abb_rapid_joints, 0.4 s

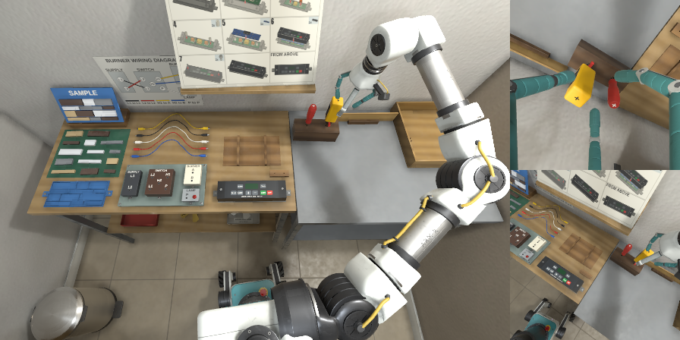R joints 127 57 -105 70 -80 97 112, 628 -402 282, 19 0 -98, 17 99 3, 60, tips 0 -36 199, 31 18 200, -32 18 200. Torso joints 299. Camera 105 -19 953, 43 -6 -90, -15 -99 0
MoveAbsJ [127.3,56.6,-105.3,70.1,-80.1,96.7,112.3], vmax, fine, tool0;
g_MoveTo 59.6;
Set_thumb [0.0,-36.2,199.4];
Set_index [31.3,17.8,199.5];
Set_middle [-31.7,17.9,199.8];
Set_torso [299.4];

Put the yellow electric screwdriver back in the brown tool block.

MoveAbsJ [128.3,58.4,-104.8,73.6,-80.1,98.0,114.1], vmax, fine, tool0;
g_MoveTo 60.1;
Set_thumb [0.0,-35.7,199.3];
Set_index [30.6,17.2,199.6];
Set_middle [-31.3,17.7,199.8];
